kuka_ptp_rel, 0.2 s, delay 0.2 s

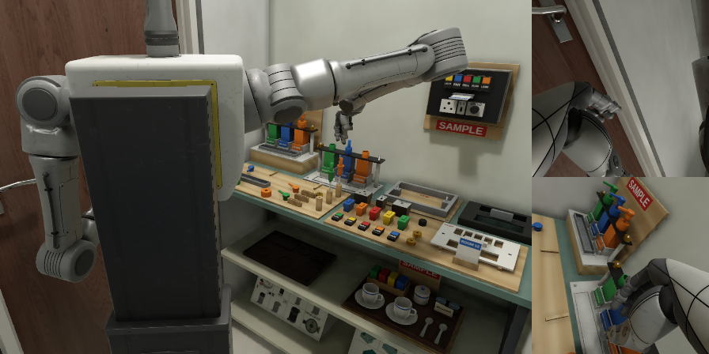R joints 47 101 -70 118 61 -32 47, 567 -516 222, 0 -1 -100, 100 6 0, 21, tips 15 32 135, 26 70 136, 7 69 136, -11 43 71. L joints -6 9 -18 136 -129 -96 -123, 204 317 441, -28 33 90, 0 -94 35, 104, tips 9 10 133, 25 -112 135, 6 -113 135, -11 -113 131. Torso joints 798. Base. Camera -701 -161 612, 92 -5 -39, -6 -100 0

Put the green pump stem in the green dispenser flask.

R: PTP_REL {A1 -3.31, A2 3.61, A3 -1.22, A4 5.41, A5 -6.21, A6 4.29, A7 2.02}
L: PTP_REL {A1 0.04, A2 -0.01, A3 0.01, A4 -0.05, A5 0.00, A6 0.01, A7 0.00}
